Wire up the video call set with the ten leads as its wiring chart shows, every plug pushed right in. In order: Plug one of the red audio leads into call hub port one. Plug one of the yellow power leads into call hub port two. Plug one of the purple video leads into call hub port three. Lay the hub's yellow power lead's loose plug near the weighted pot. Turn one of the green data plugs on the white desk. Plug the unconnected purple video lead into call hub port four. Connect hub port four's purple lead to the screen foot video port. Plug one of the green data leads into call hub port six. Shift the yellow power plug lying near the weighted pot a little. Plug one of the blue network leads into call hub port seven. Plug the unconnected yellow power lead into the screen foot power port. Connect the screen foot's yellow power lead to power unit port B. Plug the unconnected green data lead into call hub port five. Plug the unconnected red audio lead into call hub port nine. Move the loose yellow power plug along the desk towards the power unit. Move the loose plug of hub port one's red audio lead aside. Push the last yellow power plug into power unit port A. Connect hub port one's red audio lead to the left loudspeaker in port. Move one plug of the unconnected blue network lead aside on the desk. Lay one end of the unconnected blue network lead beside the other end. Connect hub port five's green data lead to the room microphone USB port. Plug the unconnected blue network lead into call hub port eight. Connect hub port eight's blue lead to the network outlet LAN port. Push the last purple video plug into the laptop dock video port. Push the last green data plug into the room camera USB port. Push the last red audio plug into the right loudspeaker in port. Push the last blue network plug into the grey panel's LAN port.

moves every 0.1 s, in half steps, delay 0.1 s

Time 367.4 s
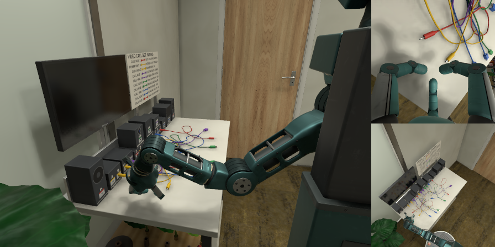C521 R468623407513585550594474521028t500478637i520511637m480511636e539593383

R458512552499468502500
R472510533499478502500
R486506515
hold
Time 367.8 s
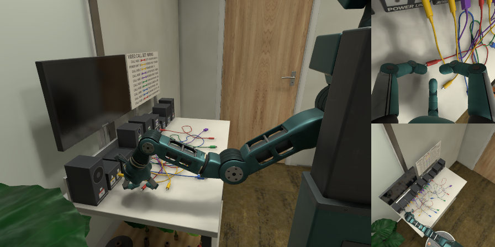C521 R458626419501586552587474543028t500478637i520511637m480511636e536590390

R500500500500498500500
hold
hold
R501508507
